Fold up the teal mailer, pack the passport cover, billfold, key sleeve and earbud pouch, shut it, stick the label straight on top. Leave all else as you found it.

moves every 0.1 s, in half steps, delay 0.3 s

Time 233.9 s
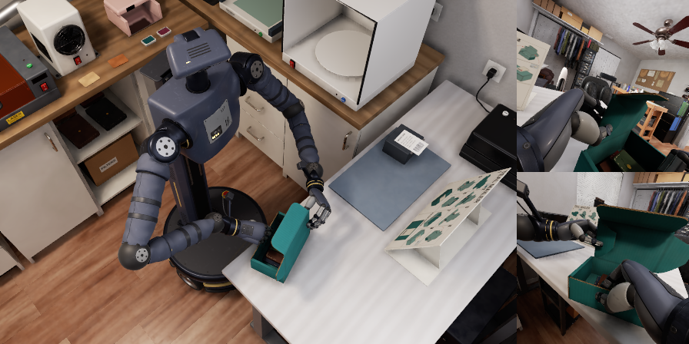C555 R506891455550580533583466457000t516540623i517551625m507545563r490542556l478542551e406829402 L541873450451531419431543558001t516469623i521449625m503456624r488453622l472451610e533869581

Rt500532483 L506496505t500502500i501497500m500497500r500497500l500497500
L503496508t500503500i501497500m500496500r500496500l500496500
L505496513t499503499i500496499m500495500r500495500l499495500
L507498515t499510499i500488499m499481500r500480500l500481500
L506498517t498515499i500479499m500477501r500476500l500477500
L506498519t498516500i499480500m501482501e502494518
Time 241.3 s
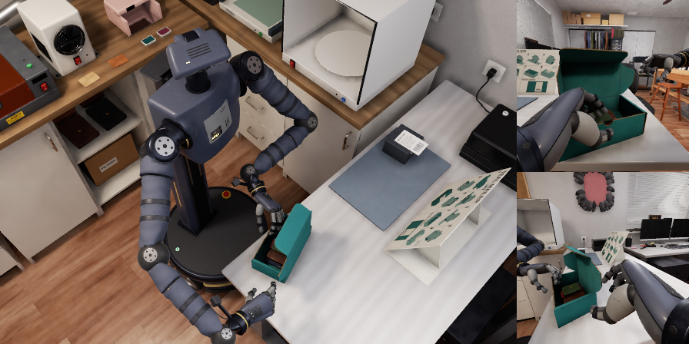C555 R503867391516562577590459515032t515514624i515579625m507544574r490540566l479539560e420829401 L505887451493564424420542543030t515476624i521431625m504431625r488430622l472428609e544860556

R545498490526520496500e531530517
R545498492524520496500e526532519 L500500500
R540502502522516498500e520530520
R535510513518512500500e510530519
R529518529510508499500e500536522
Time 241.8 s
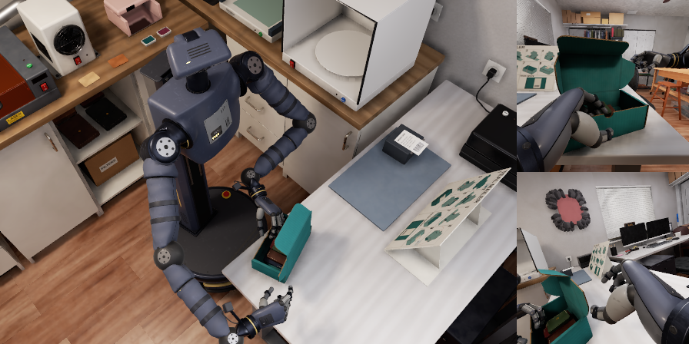C555 R516865388533541585589457487032t515514624i515579625m507544574r490540566l479539560e430838405 L505891451493564424420542543030t515476624i521431625m504431625r488430622l472428609e543861556

R524524542e494542526
R515518532e494528518
R505508513
hold
hold
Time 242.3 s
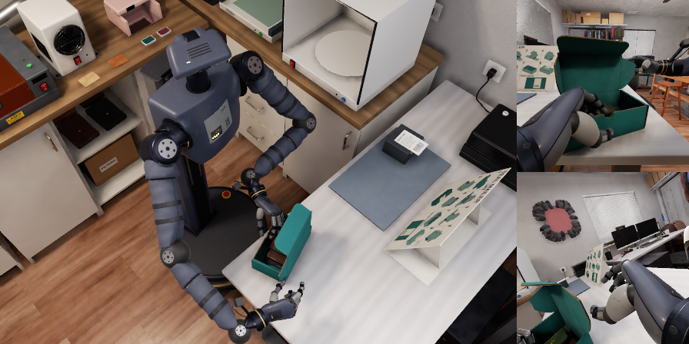C555 R525869395540531586587458475032t515514624i515579625m507544574r490540566l479539560e432847411 L505891451493564424420542543030t515476624i521431625m504431625r488430622l472428609e543861556

R500500500
hold
hold
L500498502
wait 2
Lt500498500i500503500m500503500r500502500l500503500
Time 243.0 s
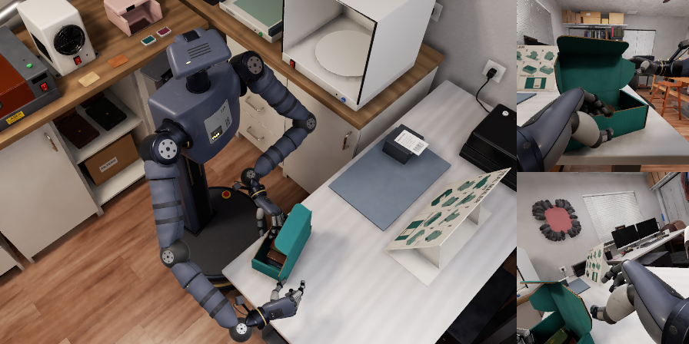C555 R525870395540531586587458475032t515514624i515579625m507544574r490540566l479539560e432849412 L505891451493564424420542543030t515476624i521431625m504431625r488430622l472428609e543861556

Lt500495500i500505500m500505500r500505500l500505500
Li500505500m500505500l500505500
Lt500496500i500505500m500505500r500505500l500505500
Lt500496500i500505500m500505500r500505500l500505500
Lt500496500i500505500m500505500r500505500l500505500
Lt500496500i500506500m500506500r500505500l500504500
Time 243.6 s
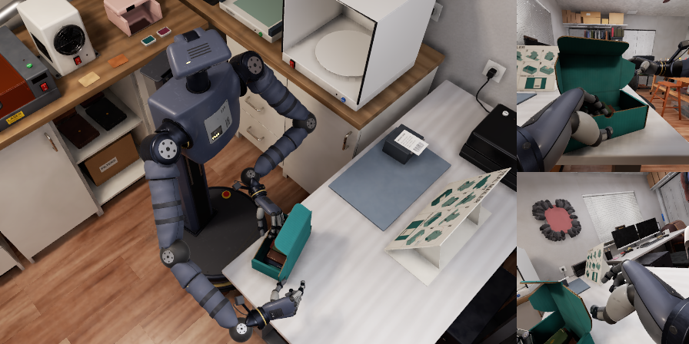C555 R525870395540531586587458475032t515514624i515579625m507544574r490540566l479539560e432849412 L505891451493564424420542543022t515472624i521435625m504435625r488434622l472432609e543861556

Lt500496500i500506500m500506500r500505500l500504500
Lt500496500i500506500m500506500r500505500l500504500
Lt500496500i500500499m500506499r500505500l500504500
Lt500496500m500505500r500505500l500504500
Lt500496500i500499499m500503500r500505500l500505500
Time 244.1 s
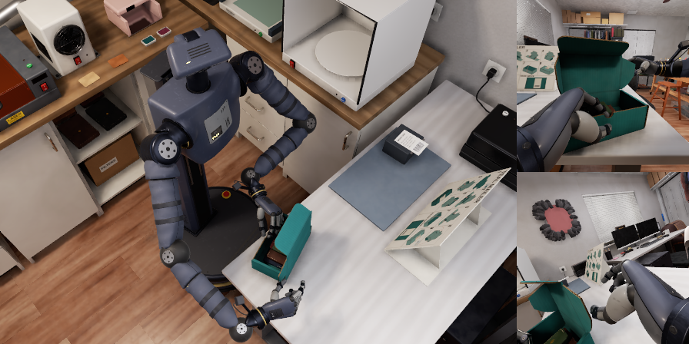C555 R525870395540531586587458475032t515514624i515579625m507544574r490540566l479539560e432849412 L505891451493564424420542543009t515467624i521442626m504443626r488441622l472439609e543861556

Lt499495500m501500500
Lt499495500m500500499
Lt500497499i500502500m500503499r500503500l501503500
Lt502484493i500509497m500508497r500502500
Lt504472486i499516494m501511495
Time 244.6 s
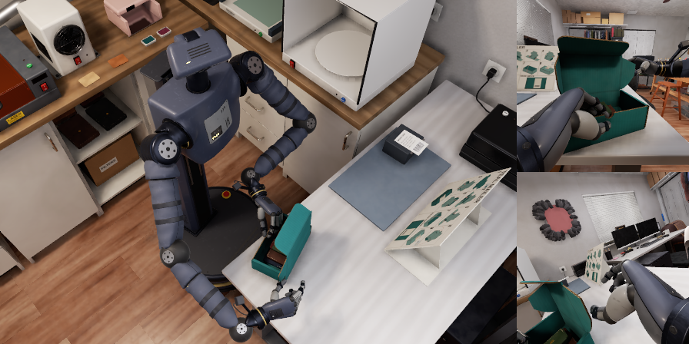C555 R525870395540531586587458475032t515514624i515579625m507544574r490540566l479539560e432849412 L505891451493564424420542543001t515461625i521442625m504448626r488449622l472446609e543861556

Lt504467481i499518491m501512493l500501500
Lt504469483
Li499519491m501513493r500501500l500501500
Lt503475487i499516493m502511494
L500500500t503479490i498512495m502510495
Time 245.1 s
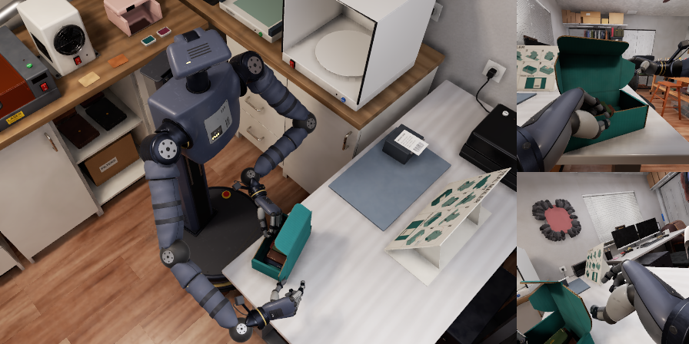C555 R525870395540531586587458475032t515514624i515579625m507544574r490540566l479539560e432849412 L505891451493564424420542543000t516457623i521444625m503449626r488451622l473449609e543861556

hold
R485502511 L500504500t504476488i497512495m503512494r501505497
R468502525e449524513 L500508500t505472486i498515494m502513493
R459502534e436528518 L500508502t505469483i498518492r501505497
R460504538 L498506500r501504498
R474504546t501498501 Lt501469483r501503499
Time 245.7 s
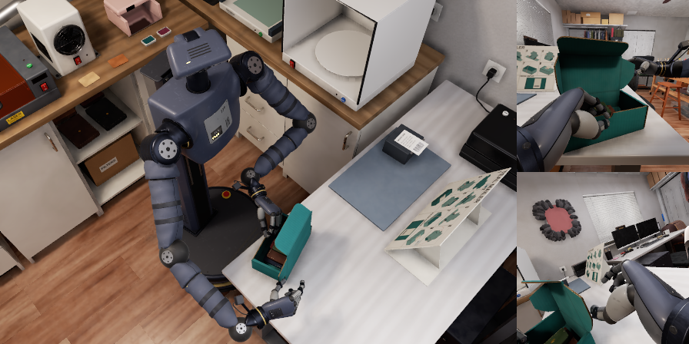C555 R524870396540531586587458475032t515514624i515579625m507544574r490540566l479539560e430849412 L505891451493564423420542543000t515458623i521444625m503449626r487451622l473450609e543861556

R489502551 Li502516493m498513493
R507500551t502496501
R522498548
R519498534
R509500515t503498500 Lt501471484i503518492r500504498
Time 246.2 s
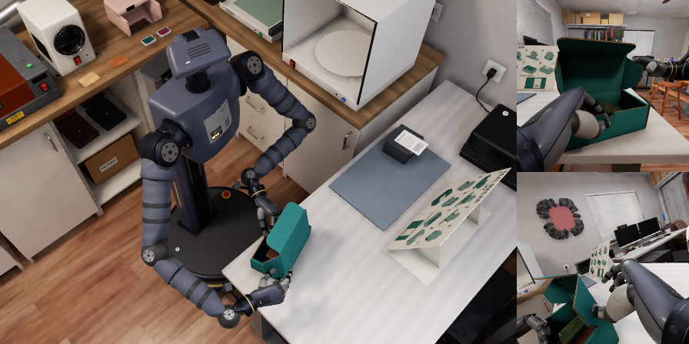C555 R515870407540532586587458475030t513516624i515579625m507544574r490540566l479539560e414855416 L505892451493564423420542543000t518458623i517445624m506449626r488452621l473450609e543861557

hold
R502500500
Rt501502500i500498500 Li494516492
R502500502t500505500i500495500
R499502506
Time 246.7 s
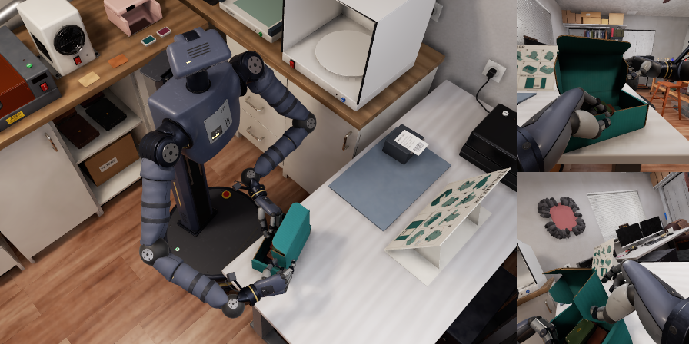C555 R518870414540531586587458475033t515513624i515579625m507544574r490540566l479539560e413856418 L505892451493564423420542543000t517457623i526445625m503449626r487453621l473450609e543861557

R499502506t500505500i500495500
R501502506t500504500i500495500 Lm502514492
R501502506t500504500i500495500
R501502506t500504500i500495500
R503502506t500499500i500495500
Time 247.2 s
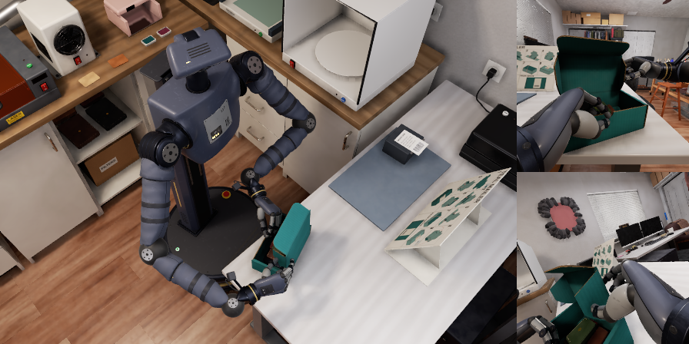C555 R518870414540531586587458475027t515517624i515574625m507544574r490540566l479539560e413857418 L505892451493564423420543543000t516457623i524445624m503449626r487452621l473450609e543861557

R505502507t501503499
R506502505t501507499i501494499m500500499r500500499l500500498
R508502505t501510499i501494499m500500498r500500498 Lt502471485i495517492m503515491
R508502505i501494498m500500497l500500498
R508502503i501494499r500501498
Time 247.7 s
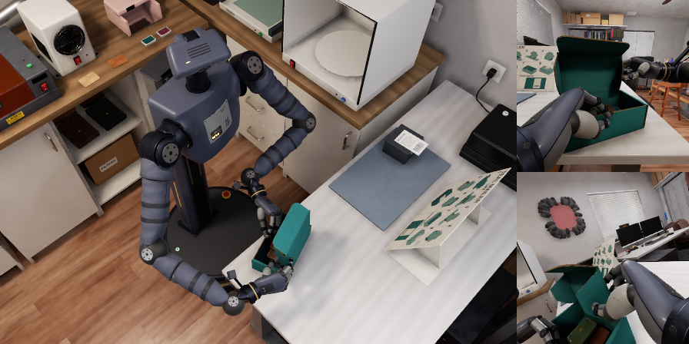C555 R519871416540531586587458475022t515519624i515568626m507544574r490540566l479539560e413857419 L505891451493563423420543543000t516457623i524445624m503449626r487452621l473450609e543861557

R508502501t500507499i501493498l501500499
R506504501i501493499m500500499
R504504500t499507499r500500499l500500499
R504504500t499508499i500493499m500500499l500500499
R506502499t499509498i500492498r500500499 Lt500472485m503515491
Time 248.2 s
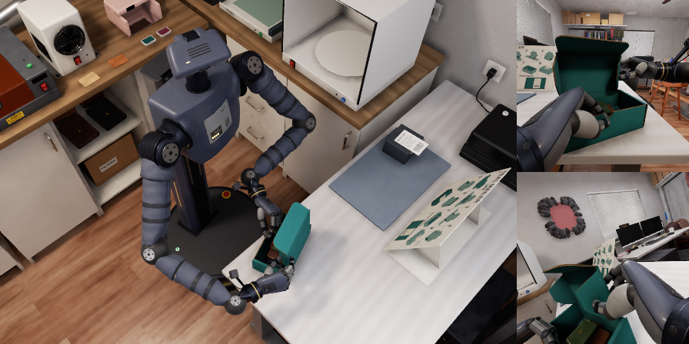C555 R520871416540531586587458475015t516524624i516565625m507544571r490541563l479540558e414858419 L505892451493564423420543543000t516456623i516444625m502449626r487453621l473450609e543861556

R506500499t499510497i501490497m500500499r500500499l500500499
R504498498t499511497i501489497m500500499
R504498498t500511497i502489497r500501499l500500499
Rt500511498i502489497m500500499r500501499
R502500498t501512497i502489496l501501499
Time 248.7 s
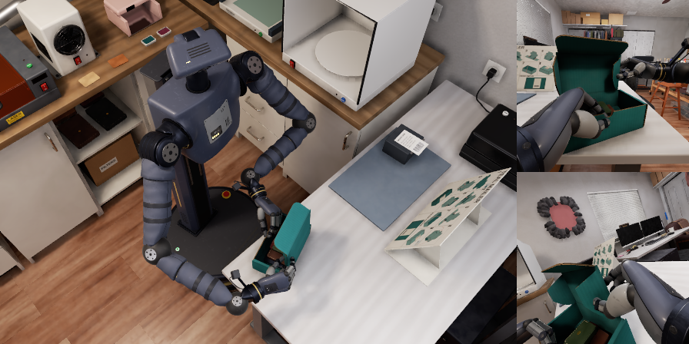C555 R521871416540531586587458475008t516529624i516561624m507544570r490541562l479540556e415858419 L505892451493564423420543543000t516456623i516444625m504449626r487453621l473450609e543861556

Rt501512497i502488496m500500499r500500499 Lt499472486
Rt501513496i502487496m500500499
Rt501513496i502487495r500500499l500500499
Rt501514495i502486494m500501499r500500499 Lt498472485
Rt501516494i502484493m500501498r500501498l500500499
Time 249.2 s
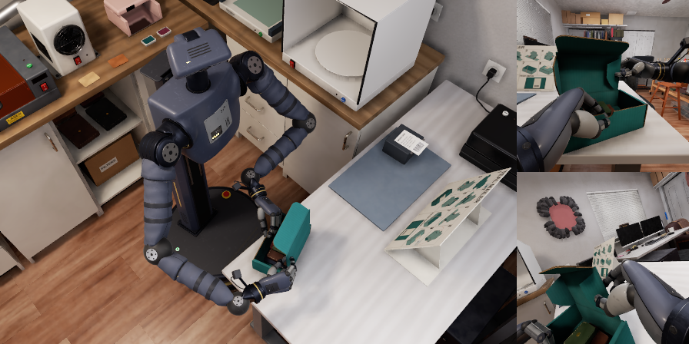C555 R522871416540531586587458475000t516535623i517555623m507543569r490541561l479540555e416858419 L505892451493564423420543543000t517457623i517444625m504449626r487453621l473450609e543861556

R500500498i503485494m500500497r500501498l500501498
Rt501518493i503483493m500500497r500501497
Rt502520492i504481491l500501498
Rt501522491i502479490
R500498500t501524490i501478489 Lt497473485i503520491m501516490
Rt502524490
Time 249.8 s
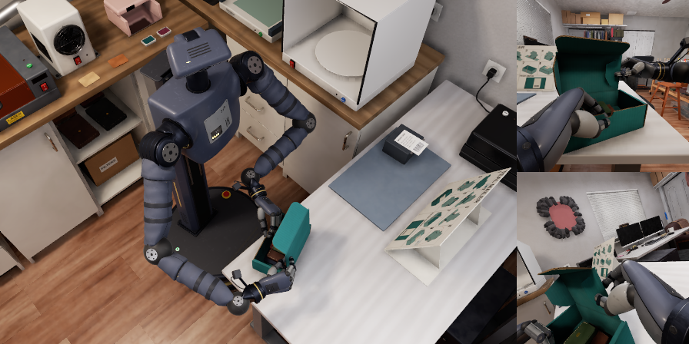C555 R522871416540531586587458475000t516536623i518553624m507544565r490542558l478541553e416858419 L505892451493564423420543543000t516457623i517444625m504449626r487453621l473450609e543861556

Rt502522491i503480490
Rt501509497i502492497 Lt496472485i499518491m501515490
R498498498t500499500i501501500e497494494
R496496496t500498500i500502500
R495496493t500497500i500503500
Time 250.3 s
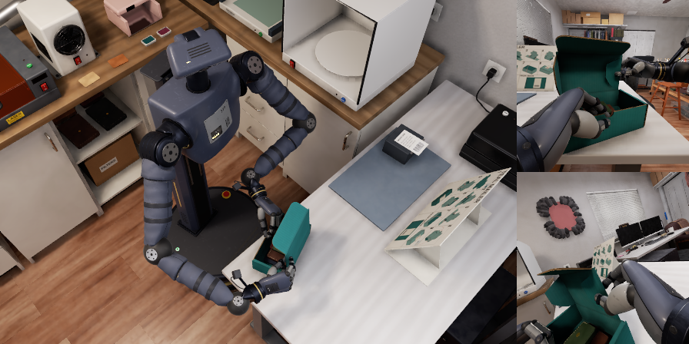C555 R522871416540531586587458475000t516537623i517553624m507544564r490542557l478542552e416858419 L505892451493564423420542543000t517457623i522443625m505449626r487453621l473450609e543861557

R491496489t500497499i500502499
R489498487t499491500i499511500m500499503r500498502l500499501
R489500487t499486500i498517500m500500506r500497504l501498505
R487500485t499485500i498519500r500499506
R488498483t499492500i498509500m499500506r500500505l500499503 Lt496473486i498519492
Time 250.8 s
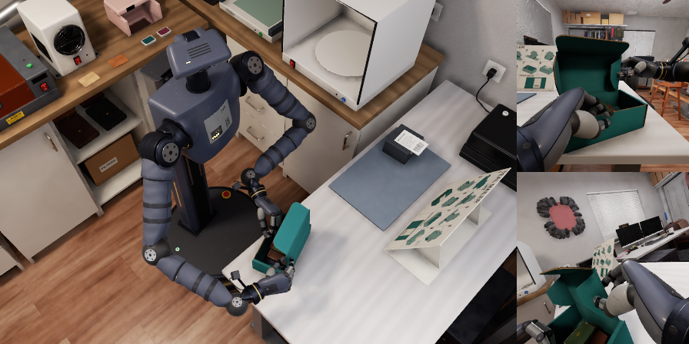C555 R521870415540531586587458475006t516531624i517559625m507544564r490542557l478542552e415857418 L505892451493564423420542543000t516457623i521443625m503449625r487453621l473450609e543861556

R486498479t500499500i500501500m499500505r500500502l500500502
R475496462t500503501r500500502l500500502
R467494445m500500502r500500502 Lt496473486i503520491
R478490458505500511500l500500502
R496486482510502525500r500500502
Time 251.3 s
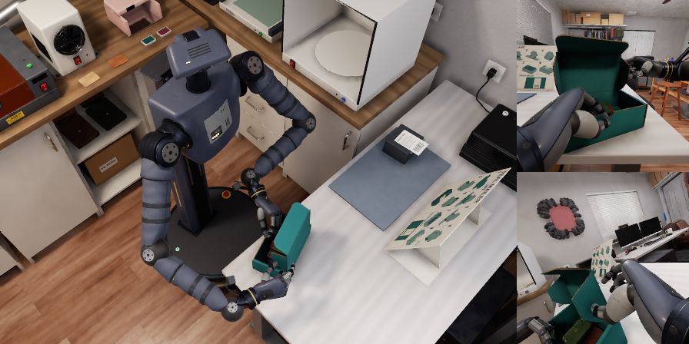C555 R517870410540531586587458475028t515517624i515576625m506544572r490540563l478540556e414855417 L505892451493564423420542543000t516457623i516444624m503449625r487453621l473450609e543861556

R506486497513502531500e484466476 Lt495473486i497516493
R508486501515502534500e488466477 Lt496472485i495512494
R508486499513502533500
R506486499513502533500 Lt497473486i496514494m503516490
R506486499513504533500 Li497517493
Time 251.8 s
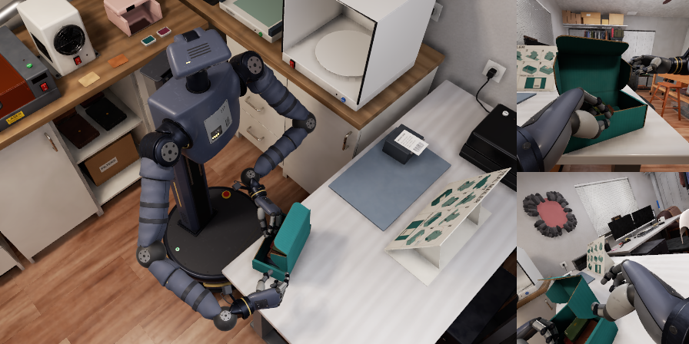C555 R513867402536531588592473472025t515519625i516575625m506543574r491540566l478540559e412849412 L505892451493564423420543543000t515457623i525446625m503449625r487453621l473450609e543861556

R506486499513504531500
R506486499513502531500 Li498519491
R504486500513502533500
R504486500513502533500 Li501520491
R504486500513502531500 Li504520491
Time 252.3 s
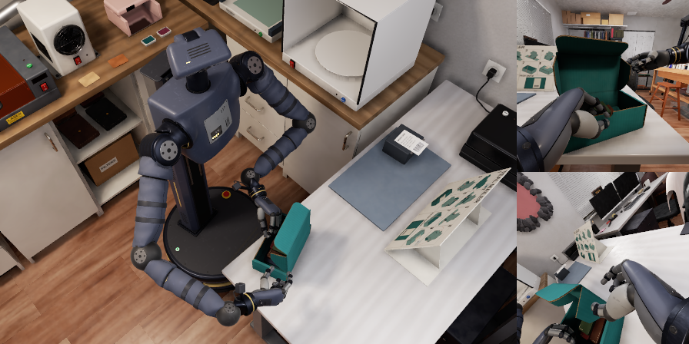C555 R515863402529530591594507468025t515519625i516575625m506543574r490540566l478540559e411841407 L505892451493564423420543543000t515457623i521443625m503449626r487453621l473450609e543861556

R502486500513502531500
R502486502513502533500
R502486502513502533500e515470487
R502484502513502533500
R500484500513502531500
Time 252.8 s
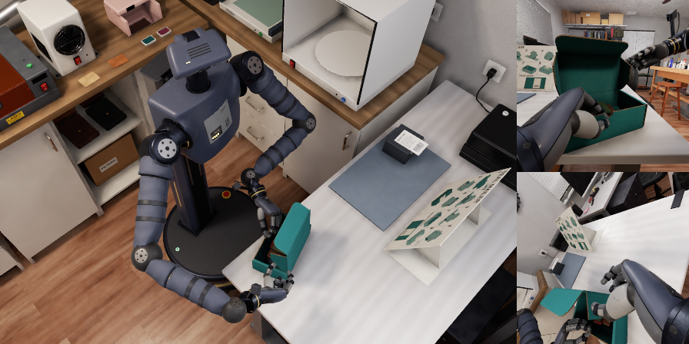C555 R515859402522525594587539469025t515519625i516575625m506543574r490540566l478540559e414834403 L505892451493564423420543543000t515457623i516444624m503449625r487453621l473450609e543861556

R500486502513502531500 Lt495474486
R500492502508502521500
R502496502503500508500
hold
Li503521490
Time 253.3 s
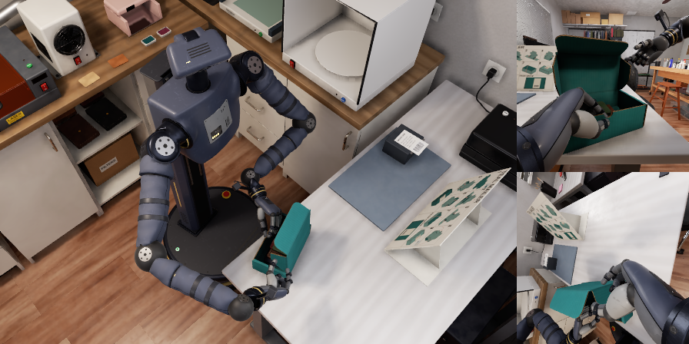C555 R515855403517519597569568474025t515519625i516575625m506543574r490540566l478540559e419828401 L505892451493564423420543543000t515457623i516444624m503449625r487453621l473450609e543861556

hold
hold
Lt496483493i498512495m502510495r501502499
Lt499497499i496502499m500502499r500501500
Lt500501500i496498501m500499500r500499500l500499500
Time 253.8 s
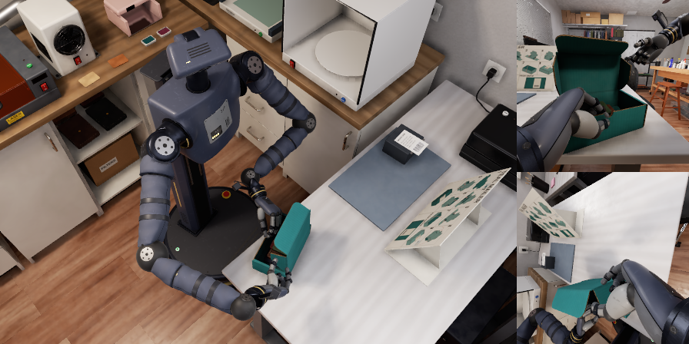C555 R515854403517519597566571475025t515519625i516575625m506543574r490540566l478540559e420827400 L505892451493564423420542543000t515457623i522443625m503449625r487453621l473450609e543861556

Lt500502500i498498500m499497500r500497500l500497500
Lt499503500i499497500m500497500r500497499l500495500
Lt499507500i499494499m500493499r500490500l500491500
Lt499517500i500486500m500485500r499478502l500486500
Li501490500m500486499r500482501
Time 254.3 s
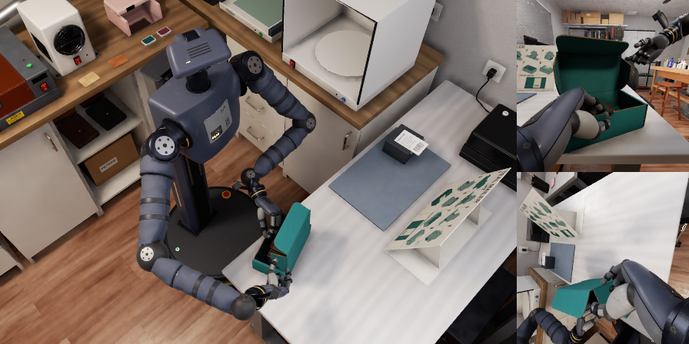C555 R515854403517519597566571475025t515519625i516575625m506543574r490540566l478540559e420827400 L505892451493564423420542543000t516459624i520441626m503447626r487451621l473449609e542861557

Lt500510501i502496501l500491500
Li501501500m501496500r501497499l500493500
hold
hold
R503500506 Li501500500
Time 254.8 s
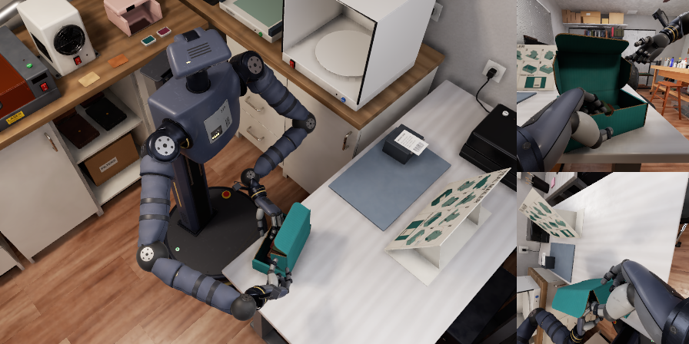C555 R515854403517518597566571475025t515519625i516575625m506543574r490540566l478540559e420827400 L505892451493564424420542543030t515475624i520429625m503432625r487431622l473434609e542861556

R512500525 Ll500499500
R518500540
R520500546500498500500
R522498546 L500490502503500494500
R522500544500498500500 L496470502506500480500
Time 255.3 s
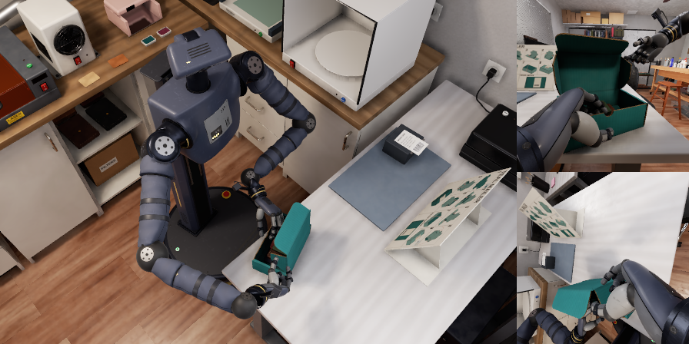C555 R516854405517518597566571475025t515519625i516575625m506543574r490540566l478540559e420828401 L505892451493564424420542543030t515476625i521431625m504430625r487430622l473429609e542861556

R517500536 L486456497509502469500e505488464
R508500519 L473460487511502465500e495490447
L456472476511502465500e471506443
R500500500 L439488462509502465500e441526442
L428498455509502465500e428526433
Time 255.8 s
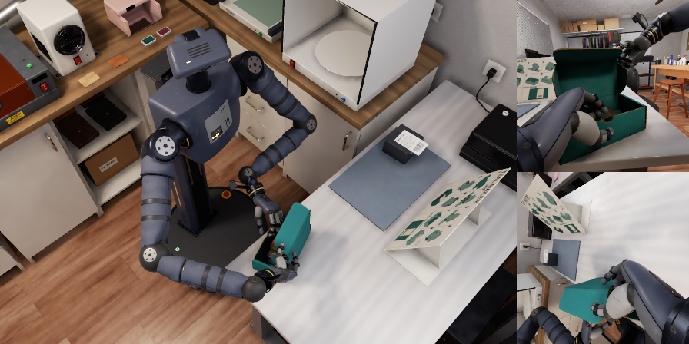C555 R522854417515519597567571476025t515519625i516575625m506543574r490540566l478540559e421830401 L504887451501568426427551545030t515476625i521431625m504430625r487430622l473428609e543860553

L424500455511502465500e422520432
R498502500500500498500 L432506457509502469500e420526456
R496512502 L455524470506500478500e431530485
R493518505495500491500 L480542480503500488500e449530509
R493516505490500481500 L499554488501502494500e461532528
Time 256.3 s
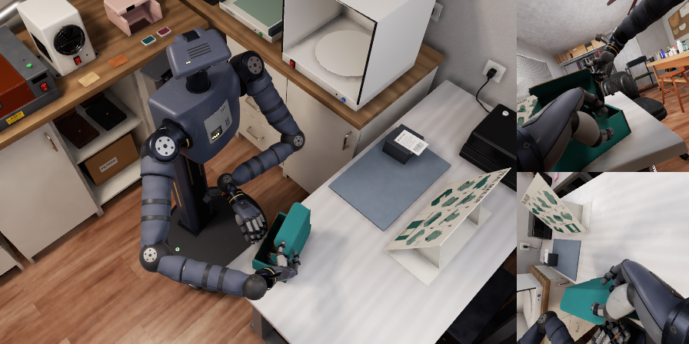C555 R522854418515519597567571476025t515519625i516575625m506543574r490540566l478540559e421830401 L488883441524571433448567553030t515476625i521431625m504430625r487430622l473428609e528864536

R494518503487500473500 L513552493e471530535
R491526505486500475500 L521534494e481522530
R489532507488500477500t498503499 L519516492e488512521
R483530510488500477500t497504499 L513506495
R477524512486500475500t496505499
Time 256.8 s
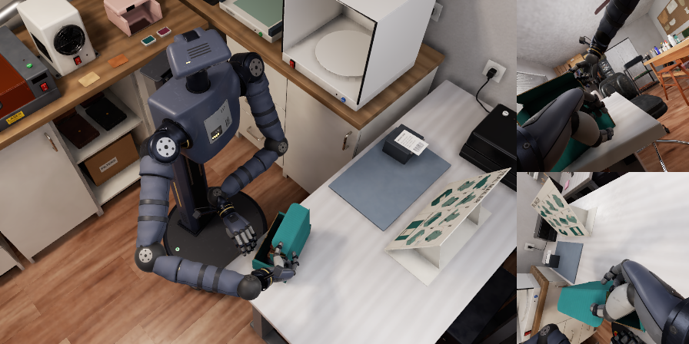C555 R521858418518522596575559472027t517517625i516575625m506543574r490540566l478540559e416832402 L484894435532570436456571555030t515476625i521431625m504430625r487430622l473428609e514873538

R475518514485500470500e453508512
R472518515483500468500t495506499m500500501e451508513
R472520515483500466500e454516520
R474522516485500466500t494506499e460522524
R477522514485500466500t493506499e463524527
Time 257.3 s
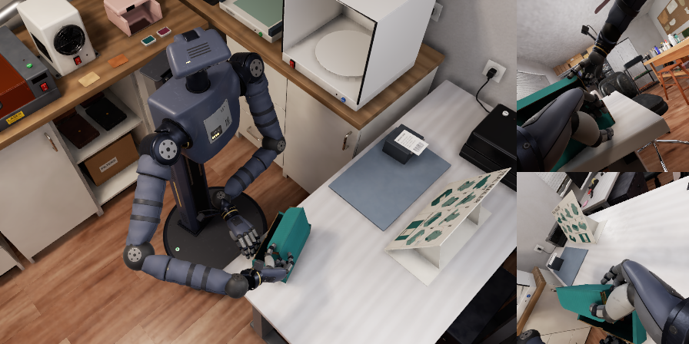C555 R516864421524529593587536466027t518517624i516575625m506543574r490540566l478540559e406835405 L486896434531570435456571555030t515476625i521431625m504430625r488430622l473428609e513874541

R481520510487500473500t493506499
R489514507491500485500t493506499
Rt493506499
hold
Rt495505499
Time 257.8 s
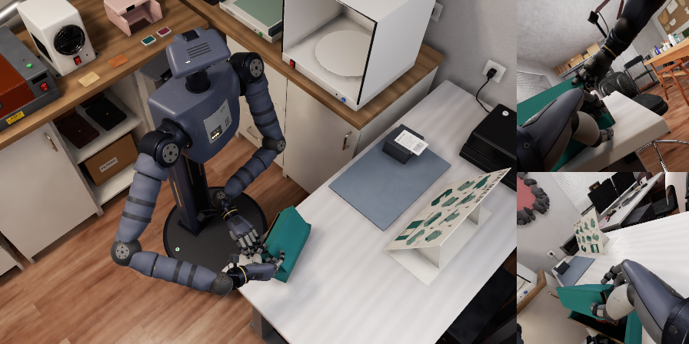C555 R509869424533534588593504463026t517518624i516575625m506543574r490540566l478540559e395840411 L486896434531570435456571555030t515476625i521431625m504430625r488431621l473428609e513874541

R502502500
R498506502498500496500t501511498i501491499m500500499r500500499
R491514505492500483500t503523495i502477495m500500497r500500497l501500498
R485524509487500473500t505534488i504466488
R481528510487498469500t504531489i504467488m500500497r500500497l501500497
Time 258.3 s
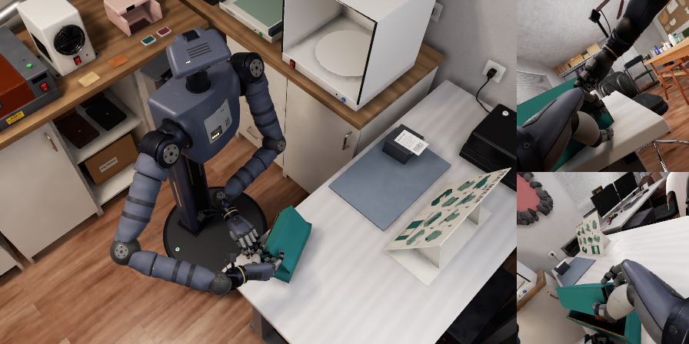C555 R509869424534534588593501463023t513521624i516576625m506543574r490540566l478540559e395841412 L486896434531570435456571555030t515476625i521431625m504430625r488430622l473428609e513874541

R479528510487498469500t504525491i503473491m500500497r500500497
R481530510485500468500t504509498i501486496m500500497l500500498e493556552
R483532506485500470500t502499502i499493499m500500497r499500497l500500498e501560556
R485534507485498470500t503495502i499498500m500500497r499500497l500500498 Ll497498501
R489530505488498475500t503494502i499500500m500500497l500501498
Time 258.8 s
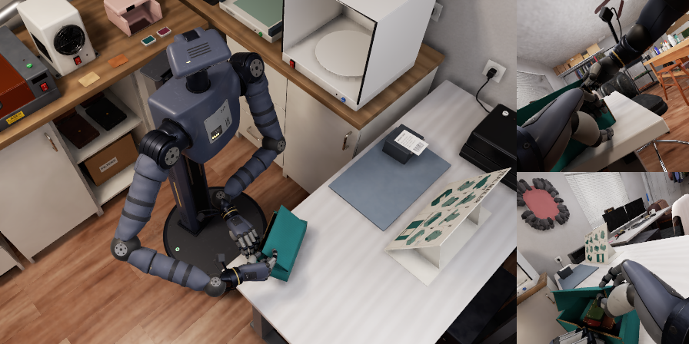C555 R506874426542534584590475465000t514539620i518563623m506544570r491540562l479540556e391851420 L486896434531570435456571555030t515476625i521431625m504430625r488431621l474429609e513874541

R496518504t503496501i499501500m500500497r500501498l500501498
R500506502498500498500t502498500i499501500m500501498
Rt501499500i499501500m500501500r500502500 Ll498499500
Ri499501500m500500503r500501502l501500502 Ll499499500
Rt500501500m500499504r500500503l501499503 Ll500500499
